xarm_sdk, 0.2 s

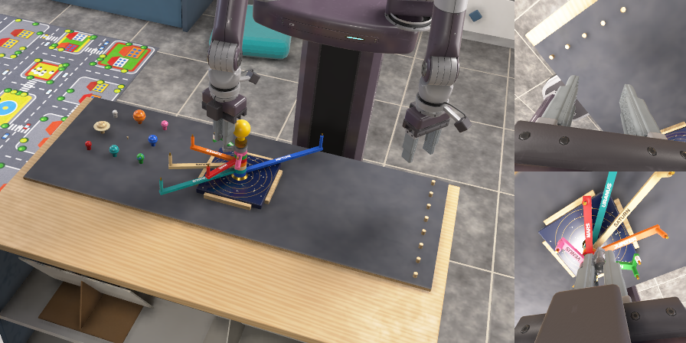R 472 -157 159, -1 0 -100, -31 -95 0, 14. L 381 289 179, 0 0 -100, 76 -66 0, 54. Base. Camera 1635 268 1156, -72 -21 -67, -32 95 5
right.set_servo_cartesian([471.7, -157.4, 158.6, 180.0, 0.3, -17.8])
right.set_gripper_position(125)
left.set_servo_cartesian([380.5, 289.3, 178.9, 179.9, -0.2, 49.0])
left.set_gripper_position(489)
base.move(0.0, 0.0, 0.0)

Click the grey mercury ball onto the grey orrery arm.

right.set_servo_cartesian([471.8, -157.6, 152.9, 179.8, 0.2, -17.7])
right.set_gripper_position(0)
left.set_servo_cartesian([380.5, 289.2, 179.0, 179.9, -0.2, 49.0])
base.move(0.0, -0.1, 0.0)
